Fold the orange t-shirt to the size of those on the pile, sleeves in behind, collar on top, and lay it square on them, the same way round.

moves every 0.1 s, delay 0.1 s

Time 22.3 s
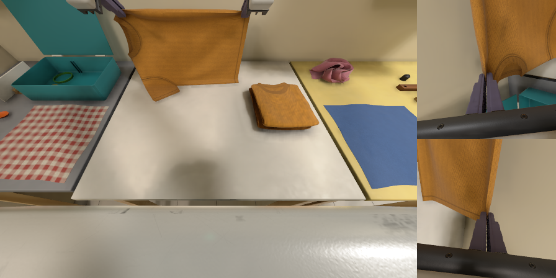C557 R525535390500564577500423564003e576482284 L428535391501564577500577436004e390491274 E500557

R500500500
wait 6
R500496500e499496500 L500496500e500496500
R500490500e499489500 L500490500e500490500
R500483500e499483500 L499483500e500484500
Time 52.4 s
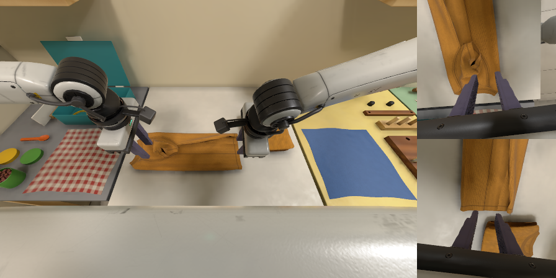C557 R524602308500597526501474597036e594509291 L446599302500600509499509400037e376517272 E500557

hold
R500500501 L500501502
R500500503500500500497 L500501503501500500497
R500500506 L500501506
R500500508501500500500e499497500 L501501508502500500500
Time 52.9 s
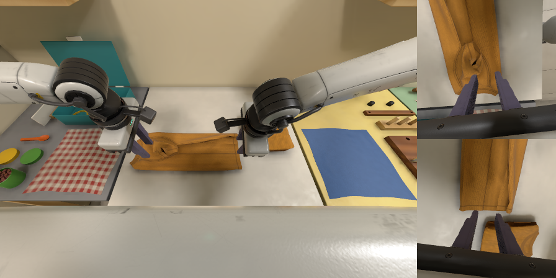C557 R524602309500597526501474597036e594509291 L446600303500600510499510400036e377518272 E500557

R500501511502500500496 L502502511502500500497
R500501514502500500494 L501502513503500500494
R499501516502500500500 L501503516504500499500
R499502519503500500496 L502504518504500499495e504499504
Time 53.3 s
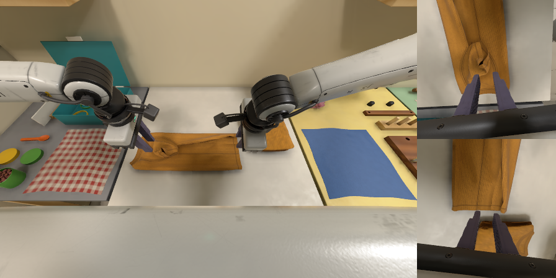C557 R524602314501596528501472596027e594509291 L447600308500599513499513401028e378518274 E500557

R499503520503500500500 L502505520505500500500
R499504521503500500494 L503505522506500500494
R499505523504500500500 L502507522506500500500
R499506523504500500493 L502508523507500500493
